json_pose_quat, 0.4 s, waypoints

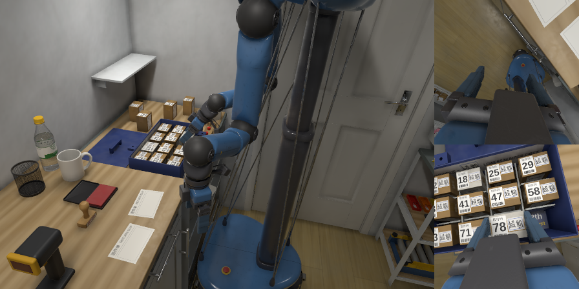R 353 -20 933, 58 0 -81, 0 -100 0, 74. L 160 510 1000, 0 0 -100, 56 -83 0, 94. Base. Camera 11 1117 1639, 14 -83 -53, -98 -21 6
{"right": {"position": [0.353, -0.020, 0.933], "rotation": [0.001, 0.952, -0.002, 0.306], "gripper": 0.074}, "left": {"position": [0.160, 0.510, 1.000], "rotation": [0.000, 0.955, 0.295, -0.001], "gripper": 0.094}, "base": [0.000, 0.000, 0.000]}

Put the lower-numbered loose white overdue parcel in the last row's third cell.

{"right": {"position": [0.353, -0.020, 0.908], "rotation": [0.000, 0.952, -0.002, 0.306], "gripper": 0.071}}
